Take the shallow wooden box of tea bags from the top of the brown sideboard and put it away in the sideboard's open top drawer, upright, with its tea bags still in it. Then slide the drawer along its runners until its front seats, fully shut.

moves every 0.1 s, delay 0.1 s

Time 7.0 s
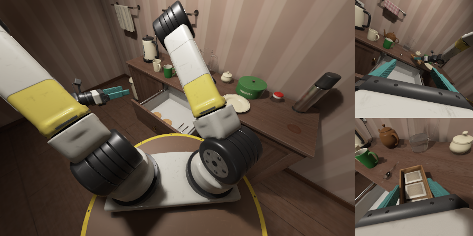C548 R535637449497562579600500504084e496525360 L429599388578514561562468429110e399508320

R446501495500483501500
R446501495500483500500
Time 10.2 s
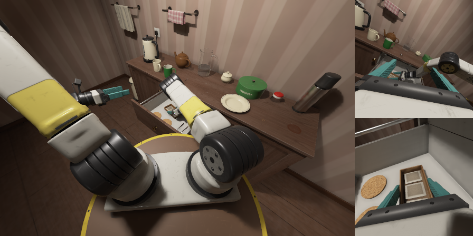C548 R487703454450561561578500563084e494586375 L429599388578514561562468429110e399508319

R500499499
hold
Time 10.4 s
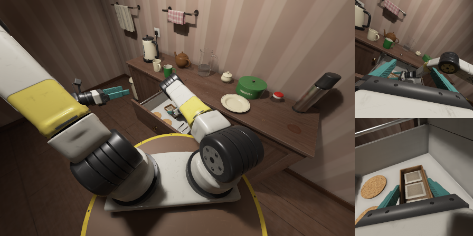C548 R487703454450561561578500563098e494586375 L429599388578514561562468429110e399508319

hold
R501497499 L501502500500500501460
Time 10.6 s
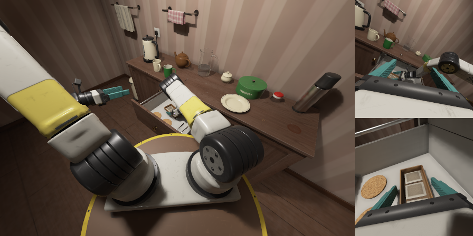C548 R487703454450561561578500563106e494586375 L429599388578514561562468429110e399508319

R502492499 L501508502500500503460
R501484497 L502517505499499506460
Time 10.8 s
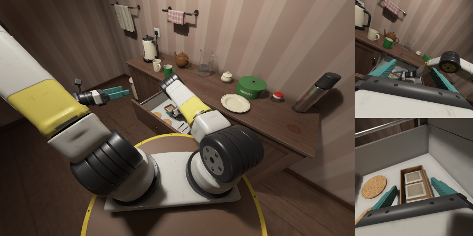C548 R487702454450561562578500563106e494585375 L429601388577516561563470429110e399509320

R499471495 L502529509497499510500
R496460492e488465495 L502540512496499514500
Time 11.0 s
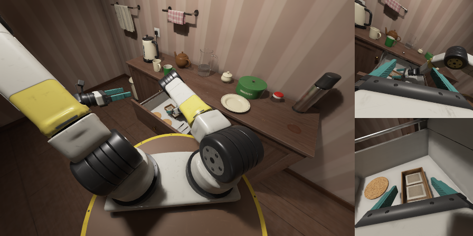C548 R487696453450561562578500563106e493579375 L430607390576522562565473430098e399510323

R491455488e484459490 L501547514496498516460
R486453484e483455487 L500550515496498517460
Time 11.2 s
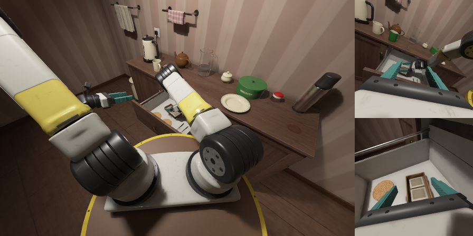C548 R485686451450561562578500563106e489570373 L430618394572533562569479431058e399513327

R485451484e485454484 L499551514496498518460
R486450485e488454482 L499551514496498518463
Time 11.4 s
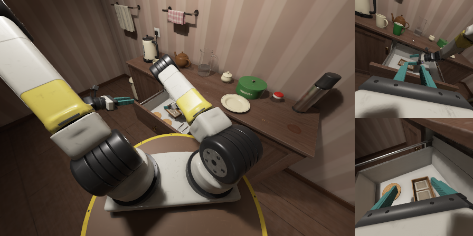C548 R482675447451561562578500563106e486559369 L429630397566543561572486432018e399516331

R488450487e492454481 L498551514496498517500
R492449490e498454481 L498551513496498515500
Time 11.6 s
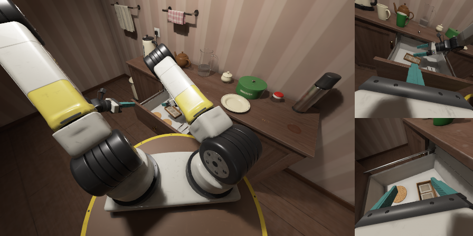C548 R479664444451561562578500563106e483548365 L429641401559553561574493433000e400521337

R498447492e504454482 L500550510497498511500
R507450489e509456483 L503548509498499507500
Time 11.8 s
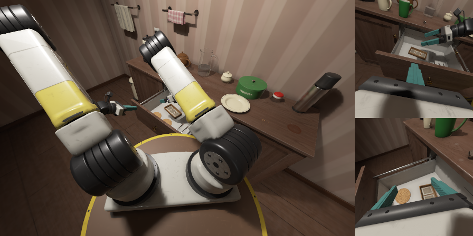C548 R478653442450561562578500563106e484538360 L429653403554559560575498434000e400527342

R519459481e512462485 L504545508
R528469473e515469489 L506537506500499502500
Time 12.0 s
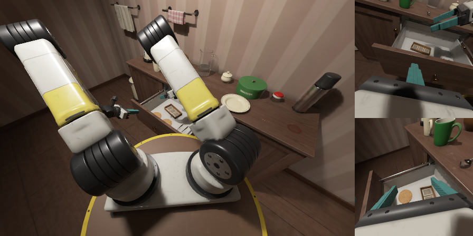C548 R482643439451561562578500563106e486529357 L429663405553561559575499434000e398535347

R535478467e516476493 L506524505
R537485465e517483497 L505512504
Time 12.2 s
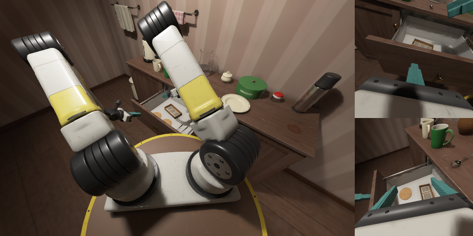C548 R489638431451561562578499563106e490523354 L431669406552561559575500434000e398541350

R535489466e517487500 L503504502
R530492471e515491501 L501500500
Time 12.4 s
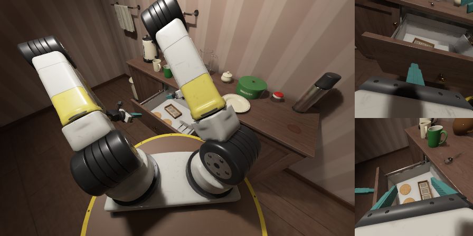C548 R497636424451561562578500563106e493519354 L431671407552562560576500434000e398542351

R521495480
R512497489
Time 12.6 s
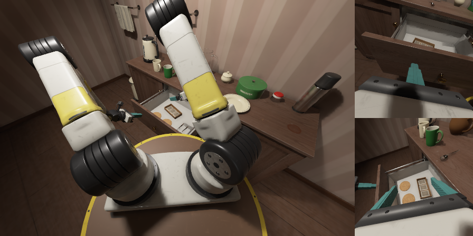C548 R501634419450561562578500563106e496518354 L431671407551562560576500435000e398542351

R506499495
hold
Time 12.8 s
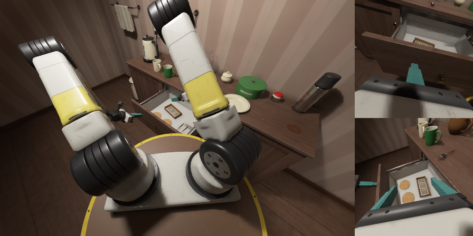C548 R503634418450561562578500563106e497517354 L431671407551562560576500435000e398542351

hold
hold
hold
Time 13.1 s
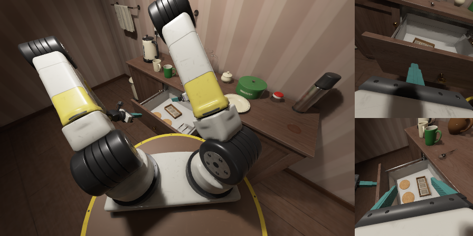C548 R503634418450561561578500563106e497517354 L431671407551562560576500435000e398542351

hold
L501498498
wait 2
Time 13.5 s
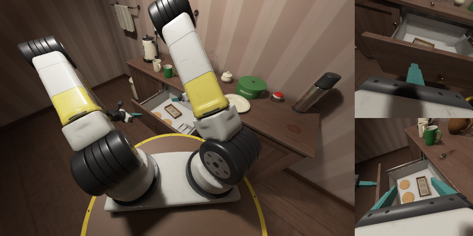C548 R503634418450561561578500563106e497517354 L431670407551562560576500435000e398542350

L501499500
hold
L502499501
L505499503
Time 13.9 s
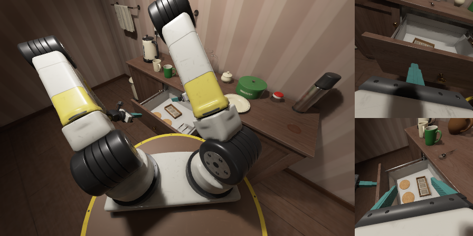C548 R503634418450561561578500563106e497517354 L431670407551562560576500435000e398542350

L508499506
L510499510
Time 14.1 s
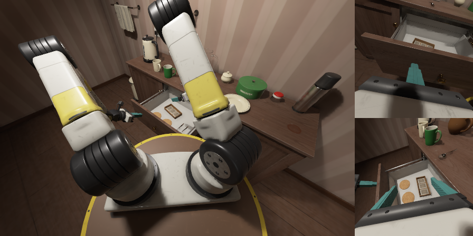C548 R503634418450561561578500563106e497517354 L432670408552562560576500435000e399542351

L512499513500500500500
L516499517
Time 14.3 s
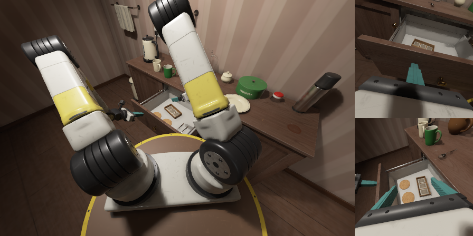C548 R503634418450561561578500563106e497517354 L434670411551562560576500435000e400542352

L524499525501500499500
L532499535502500499500
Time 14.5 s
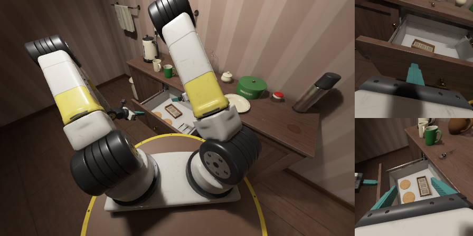C548 R503634418450561562578500563106e497517355 L437670414551562559576500435000e403543355

R501500500 L536499540502500499500
L538499541502500498500
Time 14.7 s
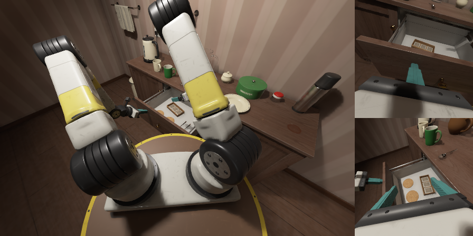C548 R503634419450561562578500563106e497517355 L443671421552561560576500435000e407544359

L538499541
L538498540502501499500
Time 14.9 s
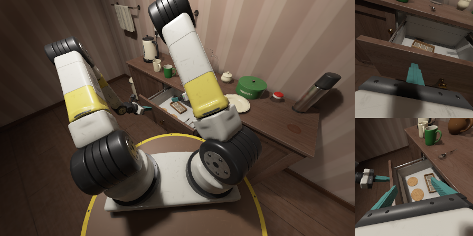C548 R503634419450561561578500563106e497517355 L450671430552560560576500435000e411547362

L538498540503501498500
L538498540
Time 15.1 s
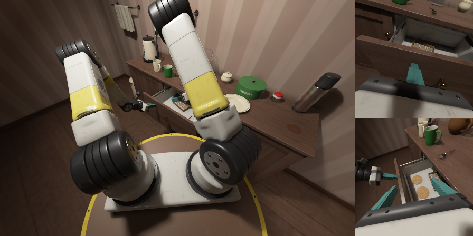C548 R503634418450561561578500563106e497517355 L457671438553559561576500434000e416550365

L538498540502500499500
R502499499 L539497540502500498500
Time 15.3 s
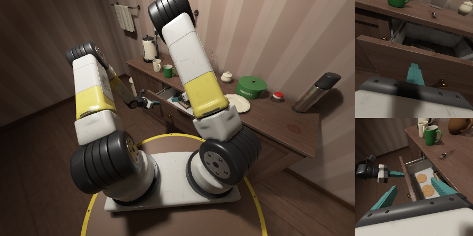C548 R502634418450561561578500563106e497517354 L464671446553558561576500434000e421552368

L539497540503500498500
L538497539
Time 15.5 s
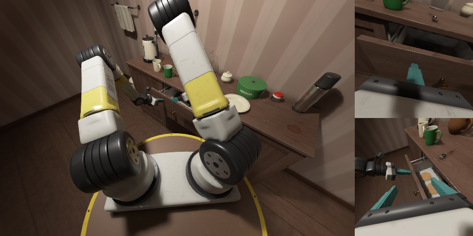C548 R503634418450561561578500563106e497517354 L472671455554557562576500435000e425556371

L535497536502501498500
L531497531502501498500
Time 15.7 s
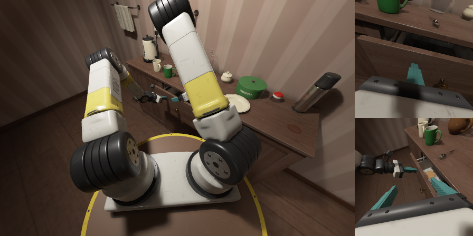C548 R503634418450561561578500563106e497517354 L479671463554556563576500435000e430560374

L526497525502500499500
L521497520
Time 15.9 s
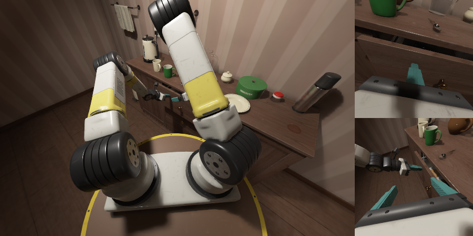C548 R503634418450561561578500563106e497517354 L484671469555556563576500434000e434563375

L518497516
L516497513
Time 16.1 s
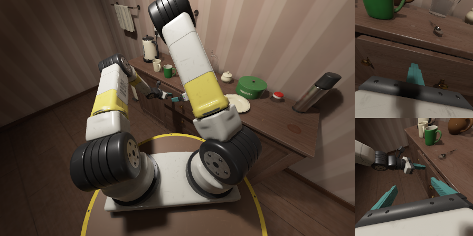C548 R503634418450561561578500563106e497517354 L487671473554555563576500435000e436565376

L514497511
L512497509
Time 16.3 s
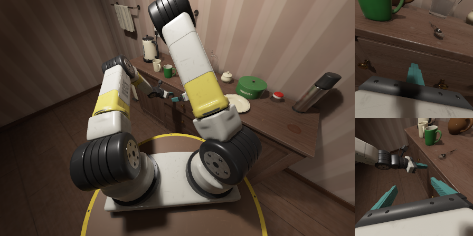C548 R503634418450561561578500563106e497517354 L489671475554555563576500435000e438567376

L511497508
L510497507
